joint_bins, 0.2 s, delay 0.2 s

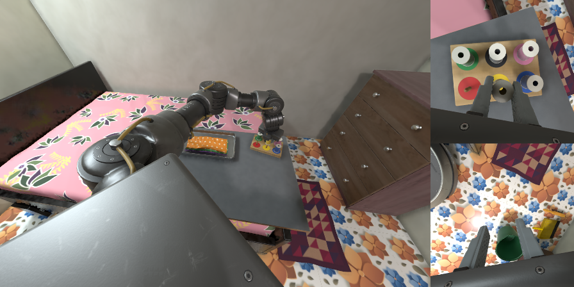R joints 106 48 -115 125 -73 -6 87, 452 -323 898, 12 -2 -99, 97 -20 12, 40. L joints 80 33 -89 75 -66 -26 135, 690 301 832, 42 7 -91, 15 -99 -1, 27. Torso joints 700. Base. Head 50 47. Camera 101 61 1395, 44 53 -73, 77 -64 0

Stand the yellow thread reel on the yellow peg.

128 128 128 128 128 128 128 92 125 126 123 124 136 128 126 55 128 128 128 128 128 128
